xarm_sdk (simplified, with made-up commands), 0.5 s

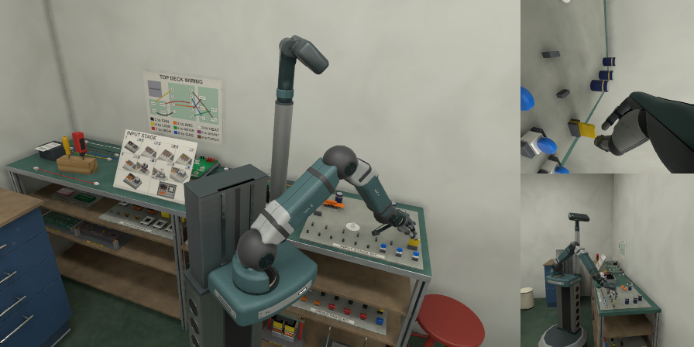R 192 690 81, 58 44 -69, -53 84 9, 5, tips 15 33 125, 15 61 125, 7 43 74. Base. Camera 632 -466 867, -69 56 -45, 61 79 4
arm.set_servo_cartesian([192.2, 689.6, 80.7, 172.6, 46.0, -152.9])
arm.set_gripper_position(43)
arm.move_thumb(15.0, 32.5, 124.5)
arm.move_index(15.4, 61.5, 125.3)
arm.move_middle(6.6, 43.2, 74.0)
base.move(0.0, 0.0, 0.0)

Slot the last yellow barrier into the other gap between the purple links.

arm.set_servo_cartesian([194.2, 691.1, 58.1, 172.9, 45.6, -153.2])
arm.set_gripper_position(38)
arm.move_thumb(15.0, 32.7, 124.5)
arm.move_index(15.5, 61.3, 125.5)
arm.move_middle(6.6, 42.8, 73.8)
base.move(0.1, 0.0, 0.0)
